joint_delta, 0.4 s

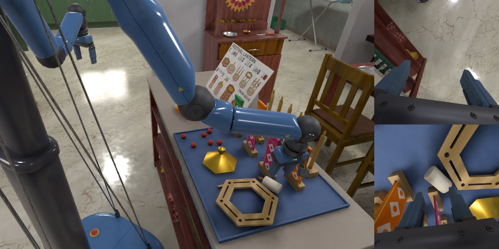R joints 63 23 62 12 -88 -106, 335 -620 904, 16 14 -98, -67 74 -1, 46. L joints 27 17 96 0 -114 -27, 482 418 1044, 0 0 -100, 0 100 0, 94. Torso joints 845. Base. Camera -376 -631 1535, 72 38 -57, 49 -87 3

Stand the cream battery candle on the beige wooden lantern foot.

R475518461437523365500 B500500500
